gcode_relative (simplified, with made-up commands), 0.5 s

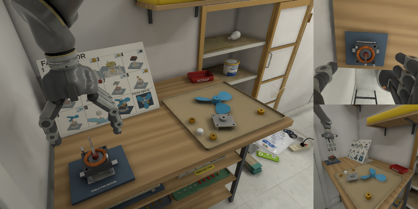R 543 491 175, 0 0 -100, 1 -100 0, 123, tips 0 -75 176, 30 72 178, 0 72 178, -30 72 178. Base. Camera 117 463 488, 78 -32 -55, -41 -91 -5

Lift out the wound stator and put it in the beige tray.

G91 G1 X-0.1 Y0.0 Z-34.5 A0.0 B0.0 C0.0 S108.8
M100 (thumb) 0.0 3.8 0.0
M100 (index) 0.0 -7.6 0.0
M100 (middle) 0.0 -7.2 -0.1
M100 (ring) 0.0 -7.8 -0.1
